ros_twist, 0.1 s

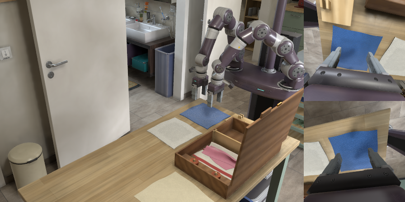R 377 -201 114, 1 0 -100, -100 1 -1, 81. L 379 -86 111, 0 0 -100, 100 -1 0, 78. Base. Camera 1706 788 953, -61 -64 -47, -73 69 0

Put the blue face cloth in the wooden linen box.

right_twist: {linear: {x: 0.000, y: -0.003, z: -0.069}, angular: {x: 0.00, y: 0.00, z: -0.04}}
right_gripper: {position: 0.081}
left_twist: {linear: {x: 0.005, y: -0.001, z: -0.064}, angular: {x: 0.02, y: 0.00, z: -0.04}}
left_gripper: {position: 0.078}
cmd_vel: {linear: {x: 0.000, y: 0.000}, angular: {z: 0.00}}
